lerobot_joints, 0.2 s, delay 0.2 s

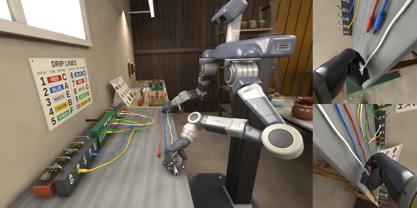R joints 87 37 -130 121 -25 -95 32, 367 -286 25, 0 -66 -76, 100 0 0, 2, tips 18 36 106, 19 60 107, 6 45 63, -10 43 55, -22 42 50. L joints 91 51 -130 119 -16 -84 40, 371 356 10, -2 65 -76, -100 -3 0, 1, tips 18 -35 106, 18 -59 108, 6 -44 65, -10 -41 58, -21 -40 53. Torso joints 560. Base. Camera 424 846 458, 3 -95 -30, -100 -2 -4
{"right_j1.pos": 87.1, "right_j2.pos": 37.1, "right_j3.pos": -129.7, "right_j4.pos": 121.1, "right_j5.pos": -25.3, "right_j6.pos": -94.7, "right_j7.pos": 32.5, "right_grip.pos": 2, "right_thumb_x.pos": 17.5, "right_thumb_y.pos": 35.6, "right_thumb_z.pos": 105.7, "right_index_x.pos": 18.7, "right_index_y.pos": 59.5, "right_index_z.pos": 107.4, "right_middle_x.pos": 6.2, "right_middle_y.pos": 45.3, "right_middle_z.pos": 62.7, "right_ring_x.pos": -9.7, "right_ring_y.pos": 43.3, "right_ring_z.pos": 55.4, "right_little_x.pos": -22.0, "right_little_y.pos": 42.1, "right_little_z.pos": 50.4, "left_j1.pos": 91.3, "left_j2.pos": 51.3, "left_j3.pos": -130.0, "left_j4.pos": 118.6, "left_j5.pos": -16.3, "left_j6.pos": -83.7, "left_j7.pos": 40.4, "left_grip.pos": 1, "left_thumb_x.pos": 17.7, "left_thumb_y.pos": -35.1, "left_thumb_z.pos": 106.3, "left_index_x.pos": 18.2, "left_index_y.pos": -58.7, "left_index_z.pos": 107.7, "left_middle_x.pos": 6.2, "left_middle_y.pos": -43.5, "left_middle_z.pos": 64.6, "left_ring_x.pos": -9.7, "left_ring_y.pos": -41.2, "left_ring_z.pos": 57.8, "left_little_x.pos": -21.3, "left_little_y.pos": -40.0, "left_little_z.pos": 52.7, "t1.pos": 560.5, "forward.pos": 0.0, "left.pos": 0.0, "turn_left.pos": 0.0}

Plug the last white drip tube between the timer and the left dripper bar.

{"right_j1.pos": 87.1, "right_j2.pos": 37.2, "right_j3.pos": -129.7, "right_j4.pos": 121.1, "right_j5.pos": -25.3, "right_j6.pos": -94.7, "right_j7.pos": 32.5, "right_grip.pos": 0, "right_thumb_x.pos": 18.6, "right_thumb_y.pos": 39.8, "right_thumb_z.pos": 103.5, "right_index_x.pos": 19.4, "right_index_y.pos": 54.8, "right_index_z.pos": 105.2, "right_middle_x.pos": 6.2, "right_middle_y.pos": 45.4, "right_middle_z.pos": 62.7, "right_ring_x.pos": -9.8, "right_ring_y.pos": 43.5, "right_ring_z.pos": 55.3, "right_little_x.pos": -21.4, "right_little_y.pos": 41.3, "right_little_z.pos": 51.0, "left_j1.pos": 90.8, "left_j2.pos": 51.7, "left_j3.pos": -127.9, "left_j4.pos": 120.9, "left_j5.pos": -14.7, "left_j6.pos": -85.8, "left_j7.pos": 38.4, "left_grip.pos": 0, "left_thumb_x.pos": 17.7, "left_thumb_y.pos": -39.1, "left_thumb_z.pos": 104.3, "left_index_x.pos": 19.2, "left_index_y.pos": -53.7, "left_index_z.pos": 105.7, "left_middle_x.pos": 6.2, "left_middle_y.pos": -44.5, "left_middle_z.pos": 63.3, "left_ring_x.pos": -10.7, "left_ring_y.pos": -42.5, "left_ring_z.pos": 56.1, "left_little_x.pos": -21.2, "left_little_y.pos": -40.8, "left_little_z.pos": 51.9, "t1.pos": 560.6, "forward.pos": 0.0, "left.pos": 0.0, "turn_left.pos": 0.0}
